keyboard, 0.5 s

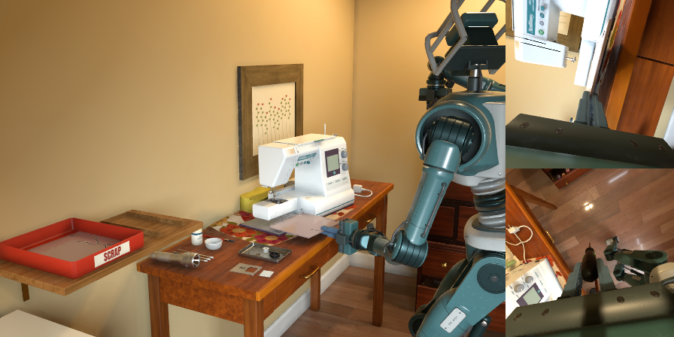R 689 244 1961, 1 100 0, 73 0 -68, 25. L 244 593 1713, -72 -1 70, -1 100 1, 3. Base. Camera 1382, 0 21 98, 100 2 0

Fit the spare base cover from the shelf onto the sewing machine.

R> x25 L> d4 s5 x3
